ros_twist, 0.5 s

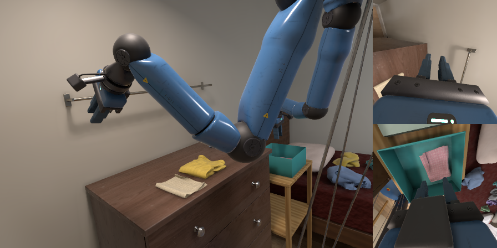R 429 -514 201, 0 -14 -99, 0 -99 14, 39. L 493 542 508, 81 12 -58, 59 -15 79, 22. Base. Camera -78 763 558, 70 -69 -18, -71 -70 -10

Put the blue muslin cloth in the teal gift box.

right_twist: {linear: {x: 0.046, y: 0.101, z: 0.076}, angular: {x: 0.07, y: -0.03, z: 0.00}}
right_gripper: {position: 0.039}
left_twist: {linear: {x: 0.000, y: 0.000, z: 0.000}, angular: {x: 0.00, y: 0.00, z: 0.00}}
left_gripper: {position: 0.022}
cmd_vel: {linear: {x: 0.000, y: 0.000}, angular: {z: 0.000}}
